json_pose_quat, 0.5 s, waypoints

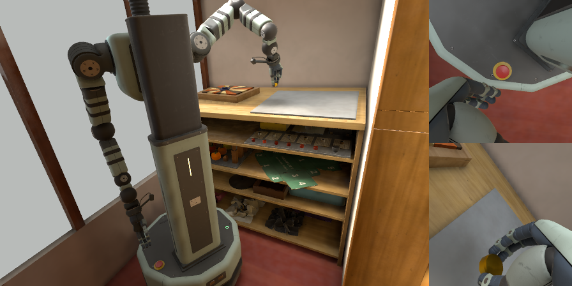R -4 -599 913, -2 -1 -100, 45 -89 0, 23, tips 12 21 104, 19 55 106, 5 57 105, -8 36 47. L -78 202 418, -92 0 -39, -39 -1 92, 81, tips 13 10 103, 18 -89 104, 3 -90 105, -11 -90 102. Base. Camera -875 279 1144, 80 -45 -40, -53 -84 -10
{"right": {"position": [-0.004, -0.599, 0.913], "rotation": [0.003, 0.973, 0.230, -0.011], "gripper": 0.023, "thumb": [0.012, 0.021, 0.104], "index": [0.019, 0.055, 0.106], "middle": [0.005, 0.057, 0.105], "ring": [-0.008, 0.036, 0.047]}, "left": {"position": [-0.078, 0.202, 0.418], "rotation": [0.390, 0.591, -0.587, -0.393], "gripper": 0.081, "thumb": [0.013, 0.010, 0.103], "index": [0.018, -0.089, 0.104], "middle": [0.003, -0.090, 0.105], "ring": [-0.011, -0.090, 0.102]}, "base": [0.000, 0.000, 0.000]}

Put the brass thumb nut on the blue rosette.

{"right": {"position": [0.150, -0.581, 0.910], "rotation": [-0.001, 0.847, 0.532, -0.007], "gripper": 0.008, "thumb": [0.013, 0.032, 0.101], "index": [0.019, 0.050, 0.104], "middle": [0.005, 0.052, 0.103]}, "left": {"position": [-0.079, 0.202, 0.419]}}
